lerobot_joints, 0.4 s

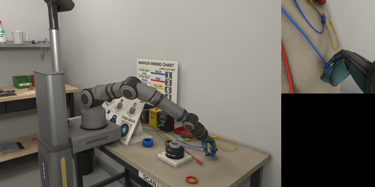R joints 76 67 28 64 4 20 -82, 419 -508 13, -2 -37 -93, 100 -2 -2, 4, tips 15 27 90, 15 49 91, 5 36 60. Torso joints 595. Base. Camera -476 -1052 531, 62 76 -21, 77 -64 0
{"j1.pos": 75.7, "j2.pos": 66.6, "j3.pos": 27.9, "j4.pos": 64.2, "j5.pos": 4.5, "j6.pos": 19.5, "j7.pos": -81.8, "grip.pos": 4, "thumb_x.pos": 15.3, "thumb_y.pos": 26.8, "thumb_z.pos": 89.6, "index_x.pos": 15.2, "index_y.pos": 49.4, "index_z.pos": 91.2, "middle_x.pos": 5.5, "middle_y.pos": 36.4, "middle_z.pos": 59.9, "t1.pos": 595.2, "forward.pos": 0.0, "left.pos": 0.0, "turn_left.pos": 0.0}

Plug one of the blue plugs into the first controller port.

{"j1.pos": 75.8, "j2.pos": 62.3, "j3.pos": 27.5, "j4.pos": 65.9, "j5.pos": 4.8, "j6.pos": 21.7, "j7.pos": -79.9, "grip.pos": 0, "thumb_x.pos": 17.3, "thumb_y.pos": 46.8, "thumb_z.pos": 78.6, "index_x.pos": 19.2, "index_y.pos": 30.4, "index_z.pos": 78.2, "middle_x.pos": 5.5, "middle_y.pos": 36.4, "middle_z.pos": 55.4, "t1.pos": 595.2, "forward.pos": 0.0, "left.pos": -0.1, "turn_left.pos": 0.0}
